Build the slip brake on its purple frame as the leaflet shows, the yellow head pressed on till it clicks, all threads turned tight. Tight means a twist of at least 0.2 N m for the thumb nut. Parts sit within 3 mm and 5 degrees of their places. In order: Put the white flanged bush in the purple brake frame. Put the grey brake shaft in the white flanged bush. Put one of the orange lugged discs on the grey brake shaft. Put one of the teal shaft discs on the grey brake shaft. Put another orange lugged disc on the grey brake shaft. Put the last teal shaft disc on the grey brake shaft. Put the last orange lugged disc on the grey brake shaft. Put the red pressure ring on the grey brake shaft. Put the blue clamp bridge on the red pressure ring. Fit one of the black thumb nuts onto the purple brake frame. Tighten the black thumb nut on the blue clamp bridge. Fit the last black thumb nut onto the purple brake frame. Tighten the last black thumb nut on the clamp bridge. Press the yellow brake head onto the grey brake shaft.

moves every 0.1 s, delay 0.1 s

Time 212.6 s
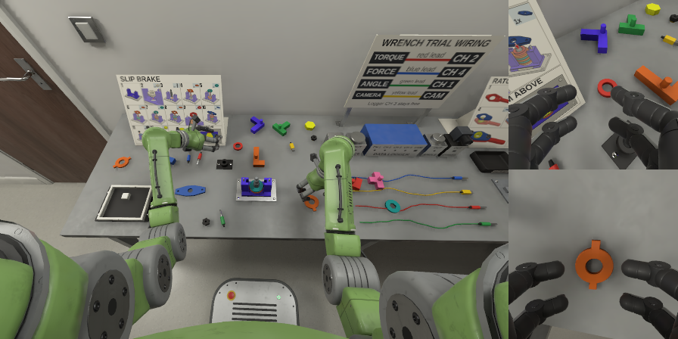C557 R555676337499600501597500525051t519467633i518533632m482533632r482467632e550628262 L458661393553562558574500433033t518525647i518475646m482475646r482525646e441638283 E502557

R502509496499505499500
hold
hold
R500499499
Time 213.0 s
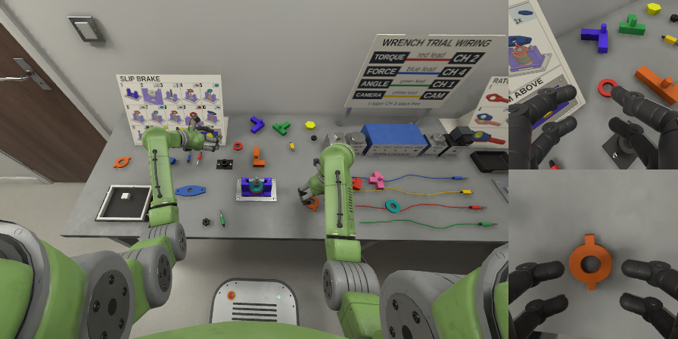C557 R556679335500600500598500518051t519467633i518533632m482533632r482467632e550629259 L458661393553562558574500433033t518525647i518475646m482475646r482525646e441638283 E502557

hold
hold
hold
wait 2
R498506500
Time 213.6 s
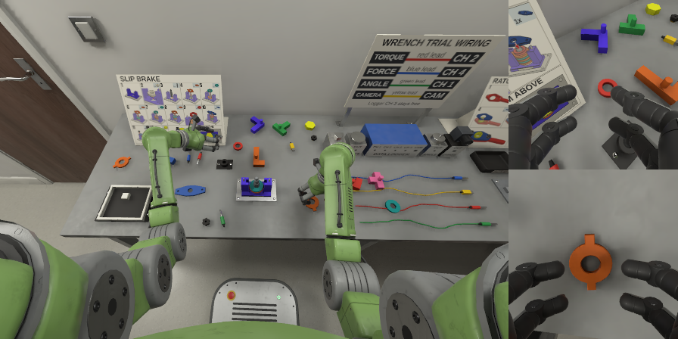C557 R556679335500600500598500518051t519467633i518533632m482533632r482467632e550629259 L458661393553562558574500433033t518525647i518475646m482475646r482525646e441638283 E502557

R497514500
R498519500500499500500
R499520500
R500517499
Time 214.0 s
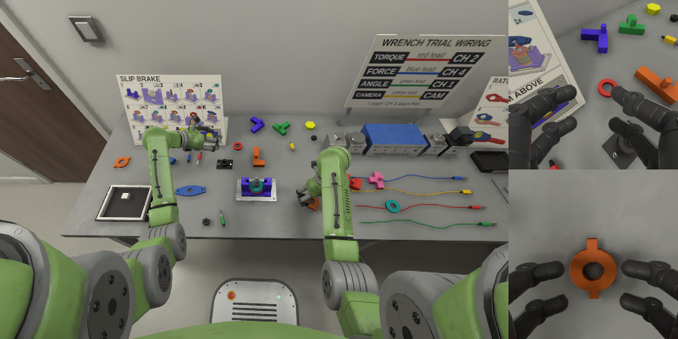C557 R555684336500600500598500519051t519467633i518533632m482533632r482467632e550631259 L458661393553562558574500433033t518525647i518475646m482475646r482525646e441638283 E502557

R500512499
R500508499
R500506499
R500504499
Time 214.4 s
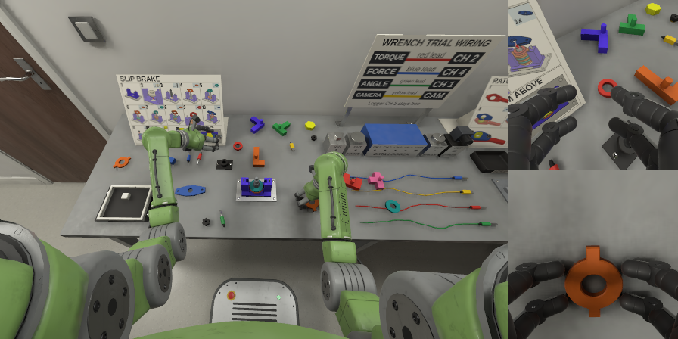C557 R555690336500600500598500519050t519467633i518533632m482533632r482467632e550633259 L458661393553562558574500433033t518525647i518475646m482475646r482525646e441638283 E502557

Rr500499501
Rt500505499i500495499m500495499r500505499
hold
Rt500504499m500495499
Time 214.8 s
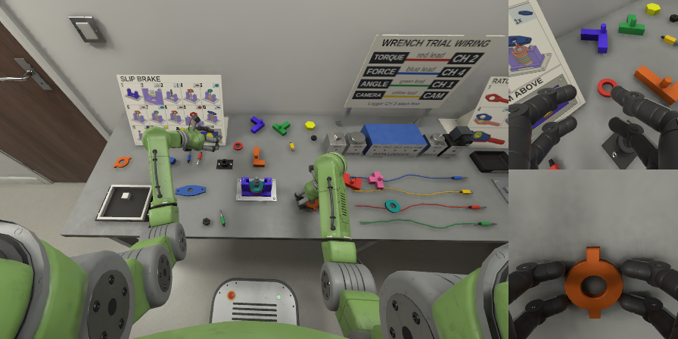C557 R555691336500600500598500519048t519468632i518532632m482533632r482468632e550633259 L458661393553562558574500433033t518525647i518475646m482475646r482525646e442638283 E502557

Rt500503500i500495500m500499500
Rt500503499i500498499m500498499r500502499
Rt500505498i500495498m500494498r500506498
Rt500505498i500494498m500493498
hold
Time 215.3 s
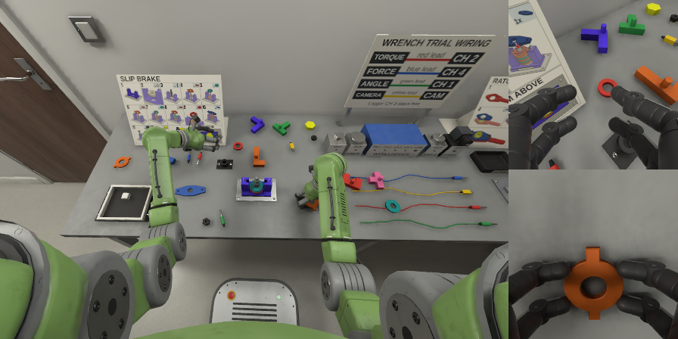C557 R555691336500600500598500519040t519473631i518528630m482529630r482471630e550633259 L458661393553562558574500433033t518525647i518475646m482475646r482525646e442638283 E502557

Rm500494499
Ri500495499
hold
R501499498
R501496498
R500491499
R500488499
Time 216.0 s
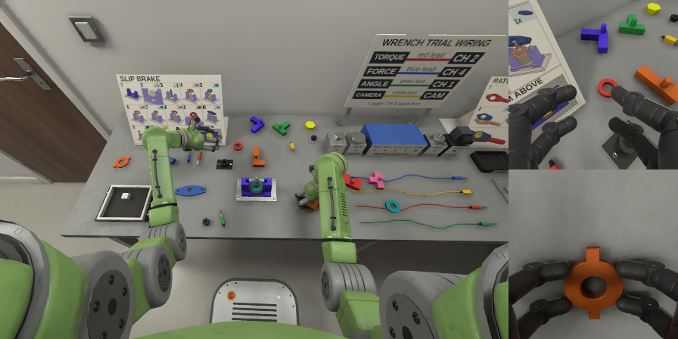C557 R555690335500600500598500519039t519473631i518528630m482529631r482472630e550633258 L458661393553562558574500433033t518525647i518475646m482475646r482525646e441638283 E502557

R499483501500497500500
R498476503500490500500
R494470513500484500500
R487467527500479500500
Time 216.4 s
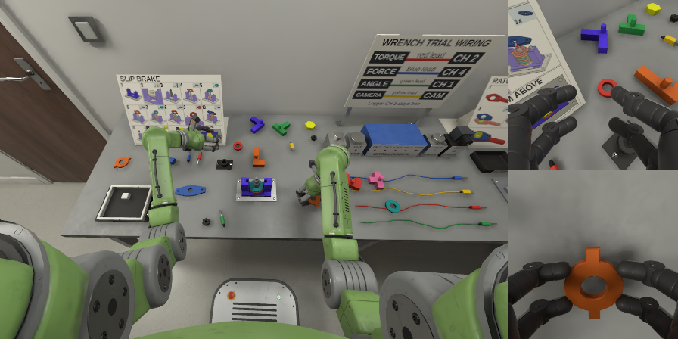C557 R554682337500600500596500529039t519473631i518528630m482529631r482472630e550631260 L458661393553562558574500433033t518525647i518475646m482475646r482525646e441638283 E502557

R478467539500477500500e495486544 Le500499501
R470472543500477500500
R461476540500477500500
R452480530500475500500
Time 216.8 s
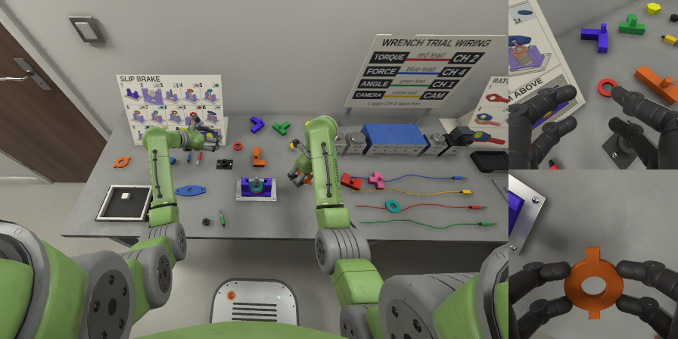C557 R543669354500600500581500559039t519473631i518528630m482529631r482472630e547624276 L458661393553562558574500433033t518525647i518475646m482475646r482525646e441638283 E502557

R446483518500472500500
R444487506501471501500
R446490496501471501500
R450493488500471501500e480501501 Le500498502
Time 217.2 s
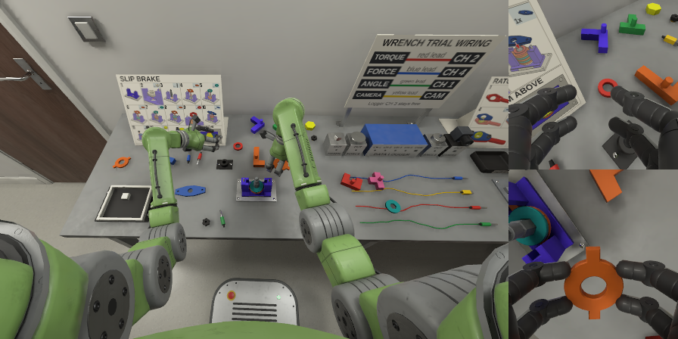C557 R520662360501600500550500587039t519473631i518528630m482529631r482472630e539618287 L458661393553562558574500433033t518525647i518475646m482475646r482525646e442638282 E502557

R457495482500473501500
R467498478500475501500
R478502477500480500500
R489507479500486500500
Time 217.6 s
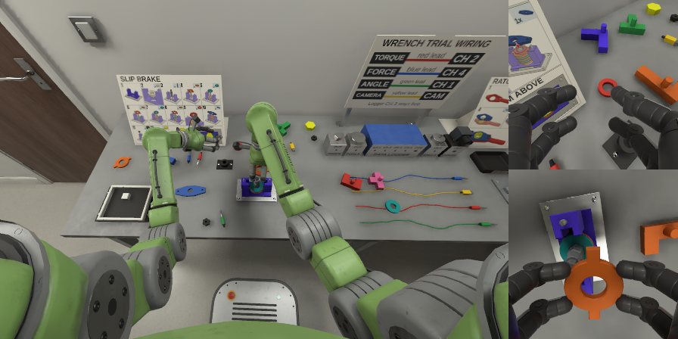C557 R503661353500600500512500599039t519473631i518528630m482529631r482472630e532619285 L458661393553562558574500433033t518525647i518475646m482475646r482525646e442638282 E502557

R496507486500492501500
R500503494
hold
hold
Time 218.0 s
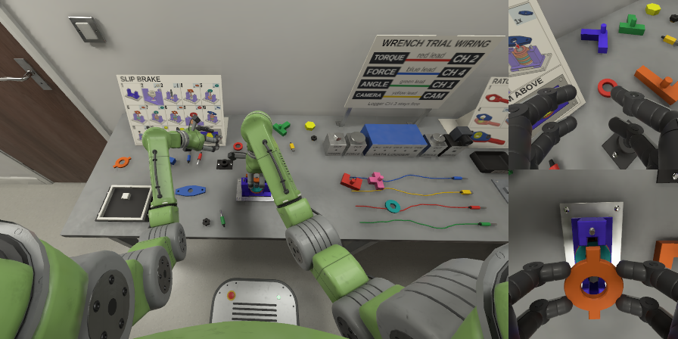C557 R501664349500600501502499600039t519473631i518528630m482529631r482472630e532622280 L458661393553562558574500433033t518525647i518475646m482475646r482525646e442638283 E502557

hold
R501503498501499499500
R501507498502499498500
R501512498
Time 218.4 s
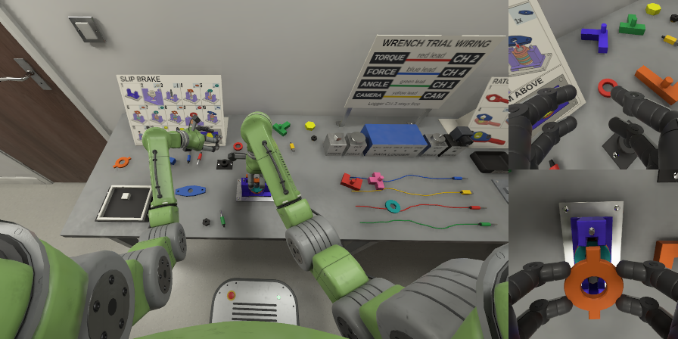C557 R501665348501600501501499600039t519473631i518528630m482529631r482472630e532622280 L458661393553562558574500433033t518525647i518475646m482475646r482525646e442638283 E502557

R500514499
R500515499
R501514499501500500500
R501515499
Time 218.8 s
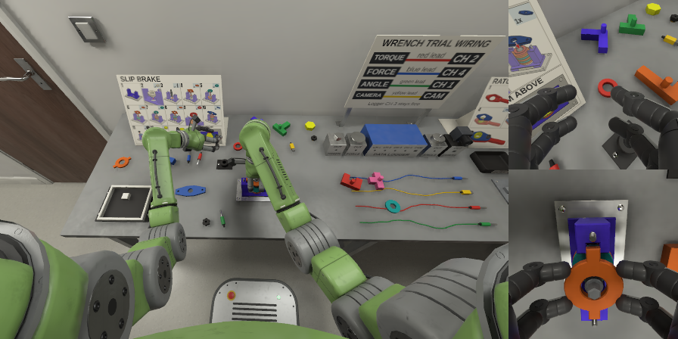C557 R501671348502600502501498600039t519473631i518528630m482529631r482472630e532625279 L458661393553562558574500433033t518525647i518475646m482475646r482525646e442638283 E502557

R501515498
R501514499
R501513499
R501511499
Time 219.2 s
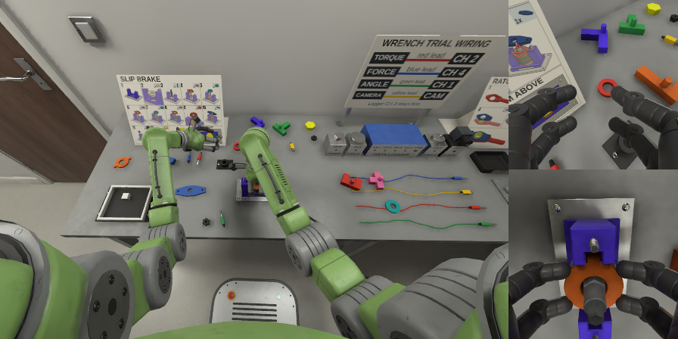C557 R501678348502600502501498600039t519473631i518528630m482529631r482472630e532628278 L458661393553562558574500433033t518525647i518475646m482475646r482525646e442638283 E502557

R501507499t500503499i500496499m500495498r500503500
R501503499t500501500i500499500m500498500r500501500
Rt500499500i500501500m500501500r500499500
Rt500499500i500501500
Rt500498500i500502500m500502500r500498500
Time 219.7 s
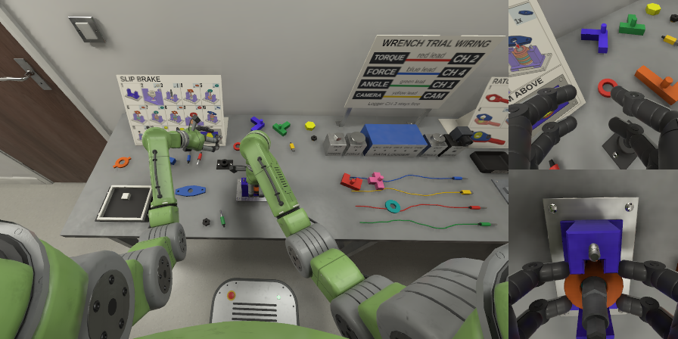C557 R501680348502600503501497600042t519472631i518529631m482530631r482471630e532629277 L458661393553562558574500433033t518525647i518475646m482475646r482525646e442638283 E502557

Rt500497500i500502500m500502501r500498501
Rt500496502i500504502m500504503r500496503
Ri500503502r500498502
Rm500501500
Rt500499500
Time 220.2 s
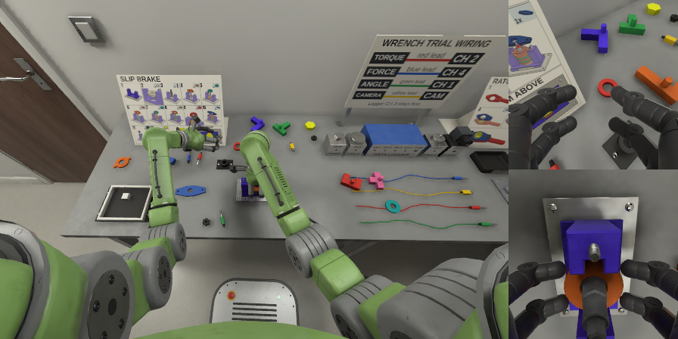C557 R501680348502600503501497600050t519468633i518533633m482534633r482467633e532629277 L458661393553562558574500433033t518525647i518475646m482475646r482525646e442638283 E502557

Rt500499500m500499499
Rr500499500
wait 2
R501490499
R501480499
R500470499
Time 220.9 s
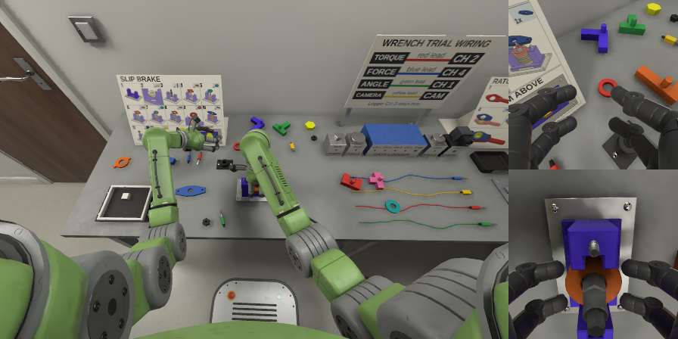C557 R501678348502600503501497600051t519467633i518533633m482534632r482466633e532628277 L458661393553562558574500433033t518525647i518475646m482475646r482525646e442638283 E502557

R500464501
R497465512500502500500e492482518
R495469525499505500500t500500499i500500499r500501499e489478529
R500468538499507500500e490471538
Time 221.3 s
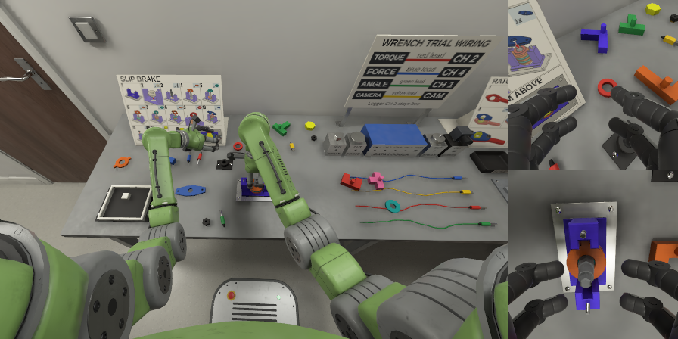C557 R500664352502600503503497600051t519467633i518533633m482534632r482466632e531622281 L458661393553562558574500433033t518525647i518475646m482475646r482525646e442638283 E502557

R510467545500509500500e495468540
R526472545500510500500e503471537
R539477541500510501500e511476533
R549482535501510501500e519482527
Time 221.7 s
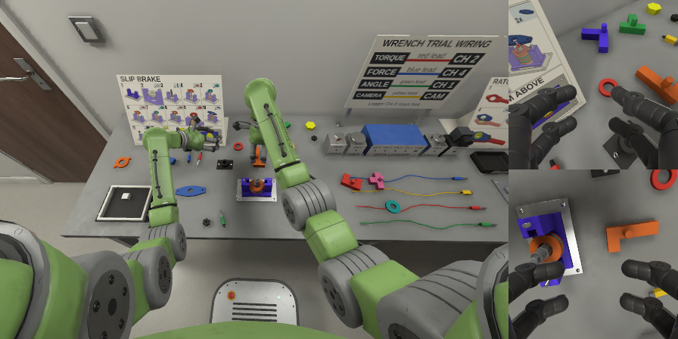C557 R507651371502600501517499599051t519467632i518533632m482534632r482467632e529610297 L458661393553562558574500433033t518525647i518475646m482475646r482525646e442638282 E502557

R555487528501510500500e522488522 Le500499502
R559492521501510500500
R561494516501510500500
R563497510501509500500
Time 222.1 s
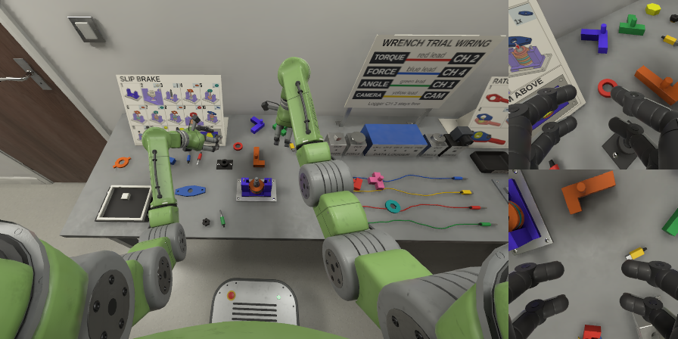C557 R530647383501600501531499595051t519467632i518533632m482534632r482467632e538603307 L458661393553562558574500433033t518525647i518475646m482475646r482525646e442638282 E502557

R564497505501509500500
R564499499500509500500
R563499495500508499500e529502501 Le500498502
R563499491500508499500e529504498
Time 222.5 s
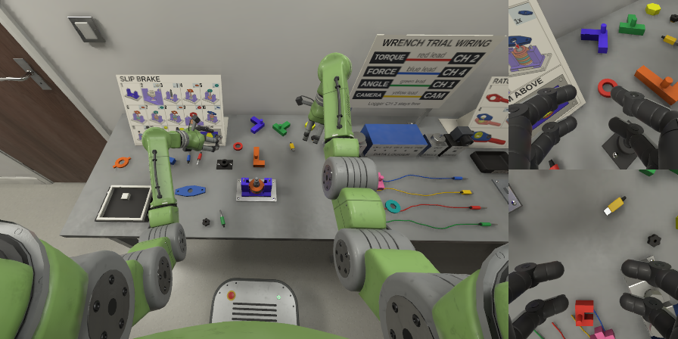C557 R558646385501600500544499590051t519467632i518533632m482534632r482467632e551601309 L458661393553562558574500433033t518525647i518475646m482475646r482525646e441638282 E502557

R562500489500509500500e529502496
R561501486500509500500e529501494
R561502483500509499500e528502493
R560503479500509499500e528503491
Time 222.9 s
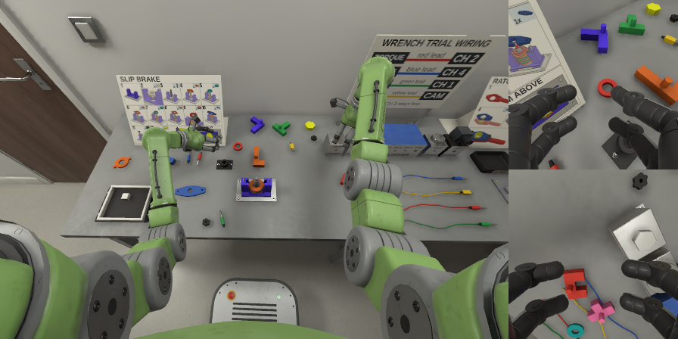C557 R585647380501600500555499583051t519467632i518533632m482534632r482467632e564603307 L458661393553562558574500433033t518525647i518475646m482475646r482525646e441638282 E502557

R558505475500509500500e527504489
R556506471500509500500e526506486
R553507467500509500500e524509485 Le500499502
R550509463500510499500
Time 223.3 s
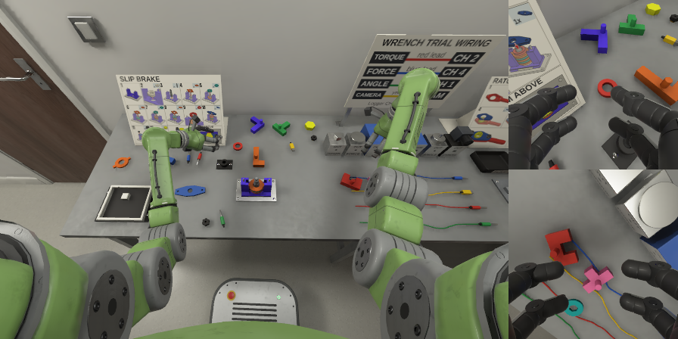C557 R610649369500600500566499575051t519467632i518533632m482534632r482467632e575604302 L458661393553562558574500433033t518525647i518475646m482475646r482525646e441638282 E502557

R546512459500511499500
R540517456500511500500
R535522454499511500500
R527530454499511500500
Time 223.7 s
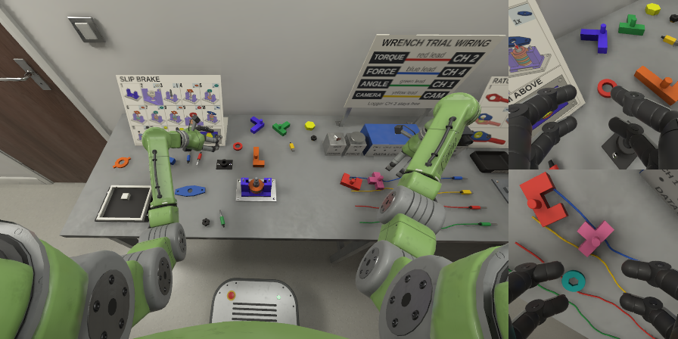C557 R629656351500600500577500563051t519467632i518533632m482534632r482467632e583610292 L458661393553562558574500433033t518525647i518475646m482475646r482525646e441638282 E502557

R518536456500512500500
R506539463500511500500
R496537472500509499500
R492529480500506499500
